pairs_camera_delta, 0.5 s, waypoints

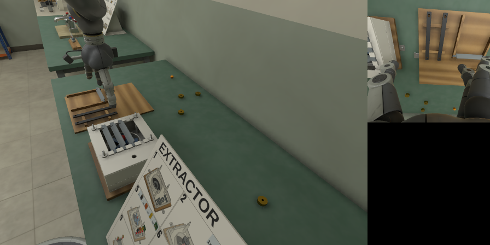R -294 -120 751, -6 78 62, -53 -55 64, 151, tips 0 -88 176, 30 122 159, 0 86 178, -30 125 157. Base. Camera 511, 5 -78 -63

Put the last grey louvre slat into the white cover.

position x=-82 y=-62 z=+118 rotation rx=+1.0 ry=+0.0 rz=+0.2 grip=-1 thumb thumb_x=+0 thumb_y=+1 thumb_z=+0 index index_x=+0 index_y=+3 index_z=-3 middle middle_x=+0 middle_y=+0 middle_z=+0 ring ring_x=+0 ring_y=+0 ring_z=+0 | base forward=+0 left=+0 turn_left=+0.0
